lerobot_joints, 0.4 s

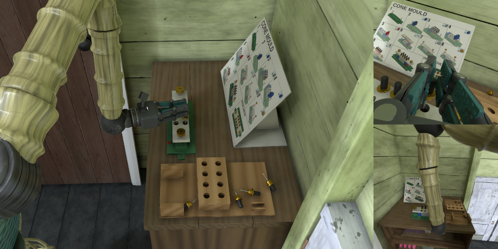R joints 110 -6 2 120 -120 -93 9, 658 -357 968, 60 -80 -4, -80 -60 0, 12. Torso joints 765. Base. Camera -162 -662 1852, 63 22 -74, 33 -94 0
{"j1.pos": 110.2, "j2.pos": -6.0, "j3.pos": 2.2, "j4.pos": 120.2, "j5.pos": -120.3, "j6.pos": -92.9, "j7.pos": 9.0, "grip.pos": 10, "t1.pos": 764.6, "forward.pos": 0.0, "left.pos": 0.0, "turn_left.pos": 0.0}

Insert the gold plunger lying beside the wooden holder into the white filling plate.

{"j1.pos": 108.9, "j2.pos": -6.2, "j3.pos": 2.0, "j4.pos": 119.3, "j5.pos": -120.2, "j6.pos": -93.0, "j7.pos": 9.3, "grip.pos": 7, "t1.pos": 764.6, "forward.pos": 0.0, "left.pos": 0.0, "turn_left.pos": 0.0}
